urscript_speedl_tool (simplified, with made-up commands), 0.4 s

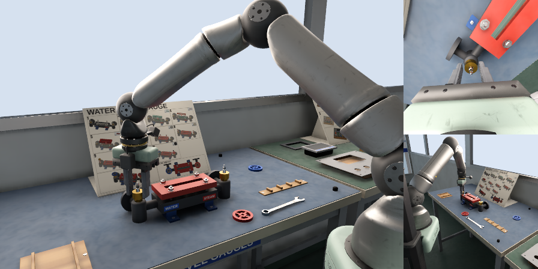R -171 329 710, 0 100 0, 93 0 -35, 38. Camera 1262, 0 24 97, 100 0 0

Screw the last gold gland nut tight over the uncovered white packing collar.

speedl(in_tool([-0.001, 0.000, 0.000, 0.00, 0.01, -1.76]), a=5)
rq_move(166)
